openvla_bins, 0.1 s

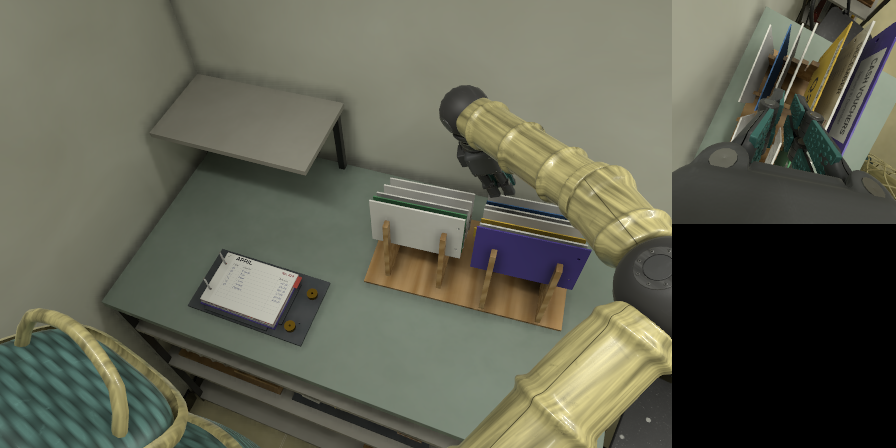R 340 -80 1116, 49 52 70, -19 85 -50, 12. Base. Camera 1213, -11 -58 -80

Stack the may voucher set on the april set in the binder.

131 128 140 122 139 131 27 128 128 128
